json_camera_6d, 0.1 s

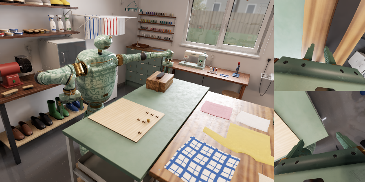R -395 122 1059, -6 91 42, -77 23 -60, 110. L 333 -211 1953, -7 90 42, -90 -24 37, 33. Base. Camera 757, 7 -90 -42
{"right": {"position": [-0.395, 0.122, 1.059], "rotation": [0.640, 0.356, -0.681, -0.766, 0.228, -0.601], "gripper": 0.110}, "left": {"position": [0.333, -0.211, 1.953], "rotation": [-0.441, 0.355, -0.824, -0.895, -0.242, 0.374], "gripper": 0.033}, "base": [0.000, 0.000, 0.000]}

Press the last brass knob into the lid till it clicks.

{"right": {"position": [-0.395, 0.122, 1.058], "rotation": [0.640, 0.356, -0.681, -0.766, 0.228, -0.601], "gripper": 0.110}, "left": {"position": [0.334, -0.210, 1.953], "rotation": [-0.440, 0.355, -0.825, -0.896, -0.241, 0.374], "gripper": 0.033}, "base": [0.000, 0.000, 0.000]}
